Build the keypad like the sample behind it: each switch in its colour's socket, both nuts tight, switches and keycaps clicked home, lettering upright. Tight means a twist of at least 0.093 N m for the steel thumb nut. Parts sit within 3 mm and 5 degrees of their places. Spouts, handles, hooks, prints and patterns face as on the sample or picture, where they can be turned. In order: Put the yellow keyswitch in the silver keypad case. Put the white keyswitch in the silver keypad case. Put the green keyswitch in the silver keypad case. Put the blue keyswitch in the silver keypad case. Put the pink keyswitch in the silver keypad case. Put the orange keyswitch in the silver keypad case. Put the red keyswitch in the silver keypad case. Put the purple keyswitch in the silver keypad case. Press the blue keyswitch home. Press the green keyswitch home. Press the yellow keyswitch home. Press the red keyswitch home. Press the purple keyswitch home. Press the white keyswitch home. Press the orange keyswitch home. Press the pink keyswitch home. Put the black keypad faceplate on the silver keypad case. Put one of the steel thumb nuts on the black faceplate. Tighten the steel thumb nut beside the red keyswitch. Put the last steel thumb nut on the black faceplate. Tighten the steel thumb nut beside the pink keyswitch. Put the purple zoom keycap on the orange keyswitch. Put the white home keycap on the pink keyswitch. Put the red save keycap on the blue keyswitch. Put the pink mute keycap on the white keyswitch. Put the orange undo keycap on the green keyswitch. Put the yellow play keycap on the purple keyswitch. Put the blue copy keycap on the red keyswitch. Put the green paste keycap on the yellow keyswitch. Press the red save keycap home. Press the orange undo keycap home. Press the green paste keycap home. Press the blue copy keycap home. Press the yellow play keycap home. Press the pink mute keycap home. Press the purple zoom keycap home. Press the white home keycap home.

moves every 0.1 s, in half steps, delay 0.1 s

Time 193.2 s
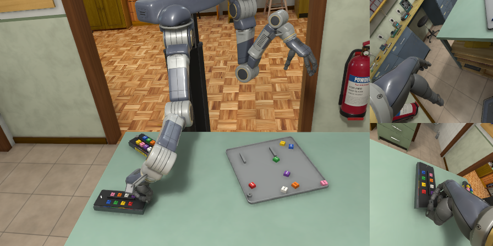C534 R440686427500600500419500558003t518534606i518559608m507545562r490543556l478542550e474648488 L602658569500600500427500569096t515512623i521394624m504394625r487393622l472396602e553673610

R498496500500428500500t500496501i500504500
R498498500498410500500t500497500i499506500m500500501r500499501l500500501
R500498502498402500500i499504500m500499505r500498504l500498504
R500498502500400500500m500498507l501497504
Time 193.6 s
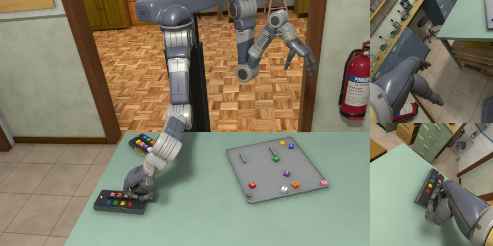C534 R440685426500600500400500504010t518530606i518563608m507545563r490543556l478542551e472660502 L602658569500600500427500569096t515512623i521394624m504394625r487393622l472396602e553673610

R500498502500398500500m500498507r500498506l501499503e477538570
R500498500500398500500m500500507r500500504l501498503
R498498502500400500500r500500504l501498503
R498498502500400500500r500501503l501499503
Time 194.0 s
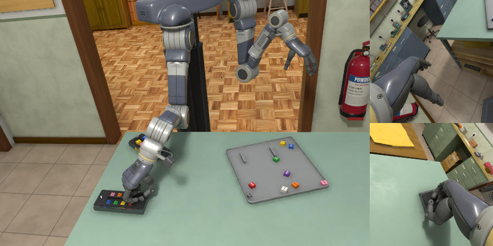C534 R440685426500600501433500426010t518530606i517564608m507544573r490541563l479538556e468667516 L602658569500600500427500569096t515512623i521394624m504394625r487393622l472396602e553673610

R498498500500400500500m500500502r500500502
R498500500498402500500r500500502
R498500502498412498500l500500501
R498502502500430498500r500499501
